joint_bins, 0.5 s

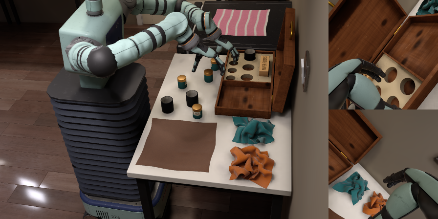R joints 112 76 -86 113 -124 83 -138, 524 -199 296, 0 0 -100, 100 0 0, 81, tips 13 -10 103, 18 89 104, 3 90 105. L joints 56 52 -45 110 71 -95 81, 541 165 108, 1 0 -100, -99 14 0, 63, tips 12 -1 105, 18 -77 106, 3 -77 106. Torso joints 240. Base. Camera 738 -1367 1087, -25 74 -62, 97 24 -10

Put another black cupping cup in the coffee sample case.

128 128 128 128 128 128 128 255 128 128 128 128 128 128 128 128 128 139 99 106 154 127 93 173 211 128 129 128 128 127 128 128 128 128 128 128 128 128
